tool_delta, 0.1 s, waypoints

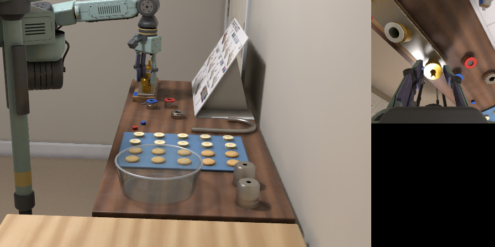R -111 478 1838, 0 100 0, 76 0 -65, 47. Base. Camera 558, 2 33 94, 100 -5 0

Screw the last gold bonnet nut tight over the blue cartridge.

R500500500500500444500 B500500500
